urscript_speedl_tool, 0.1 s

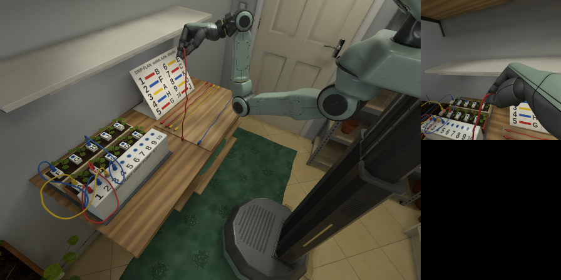R -81 344 788, -50 69 -52, -83 -22 51, 0, tips 18 51 149, 22 63 151, 8 54 75, -14 52 68. Base. Camera 1613, 6 72 69, 100 -9 0

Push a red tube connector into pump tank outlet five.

speedl(in_tool([-0.159, -0.012, -0.014, 0.04, -0.13, 0.01]), a=5)
rq_move(255)
set_thumb([0.000, 0.000, 0.000])
set_index([0.000, 0.000, 0.000])
set_middle([0.000, 0.000, 0.000])
set_ring([0.000, 0.000, 0.000])
set_base([0.000, 0.000, 0.00])
